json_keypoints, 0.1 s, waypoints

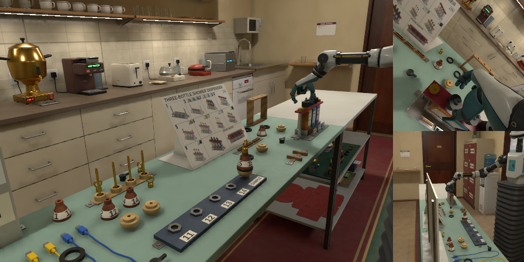R 438 -637 170, 0 -1 -100, 99 -14 0, 54, tips 4 8 123, 24 77 125, 6 78 125, -10 40 66, -22 39 59. Base. Camera 347 835 459, 39 -87 -29, -92 -40 -3
{"arm": {"points": [438.7, -636.4, 290.0, 401.3, -631.7, 170.1, 474.8, -642.5, 169.8], "thumb": [3.5, 8.1, 123.3], "index": [24.0, 77.1, 124.9], "middle": [6.3, 77.7, 124.9], "ring": [-10.1, 40.3, 66.2], "little": [-21.6, 39.1, 59.2]}, "base": [0.0, 0.0, 0.000]}

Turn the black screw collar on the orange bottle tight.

{"arm": {"points": [463.3, -633.0, 289.3, 427.2, -628.0, 169.4, 498.5, -637.6, 169.1], "thumb": [19.0, 12.3, 124.6], "middle": [6.2, 78.3, 124.9], "little": [-21.1, 38.9, 58.6]}, "base": [0.3, 0.0, 0.001]}
